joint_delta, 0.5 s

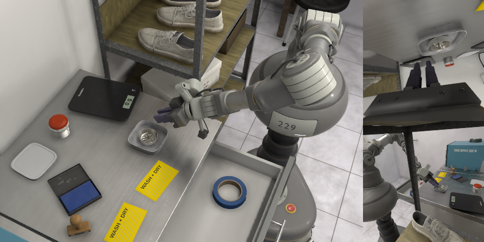R joints 0 66 -48 129 24 -20 59, 261 -415 945, -11 -78 -62, 98 -18 5, 16. Torso joints 219. Camera 1103 -125 2010, -61 -16 -77, -27 96 2

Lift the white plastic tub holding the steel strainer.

R548559536455509471513500
